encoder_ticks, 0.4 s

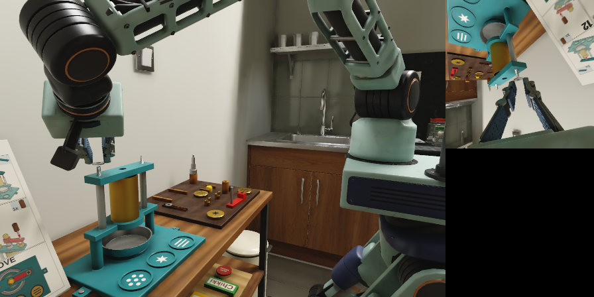R joints -67 54 -13 67 -46 78 -62, 515 391 241, 62 -55 -56, 67 74 0, 19. Torso joints 344. Base. Camera 78 727 339, 45 -88 -17, -89 -46 1
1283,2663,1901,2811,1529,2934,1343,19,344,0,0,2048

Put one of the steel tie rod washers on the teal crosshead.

1282,2672,1901,2815,1528,2926,1355,0,344,0,0,2048
